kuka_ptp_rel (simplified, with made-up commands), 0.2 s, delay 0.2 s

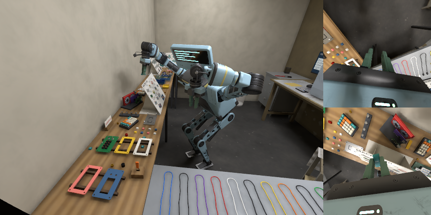R joints 164 21 -94 66 -69 104 41, 589 -148 338, 19 1 -98, 10 -100 0, 16. L joints 19 121 41 104 125 -100 53, 433 383 252, -1 0 -100, -34 94 0, 26. Torso joints 242. Base. Camera 899 1042 645, -33 -83 -46, -93 37 -1

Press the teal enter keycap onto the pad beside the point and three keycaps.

R: PTP_REL {A1 0.17, A2 7.71, A3 -2.61, A4 5.22, A5 -0.59, A6 -0.75, A7 -0.25}
R: GRIP(0.0)
L: PTP_REL {A1 -0.06, A2 -0.01, A3 -0.02, A4 0.04, A5 -0.03, A6 0.06, A7 0.01}
